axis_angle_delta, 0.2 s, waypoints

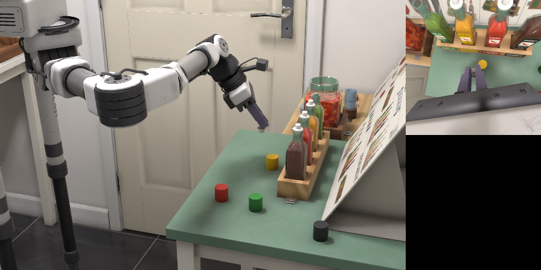R 721 117 119, 54 12 -84, 21 -98 0, 11. Base. Camera 892 -1272 712, -21 89 -41, 98 22 -3

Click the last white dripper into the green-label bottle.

position: 3.7 3.0 3.3; rotation: 0.06 -0.21 0.98 2.1; gripper: 0.0
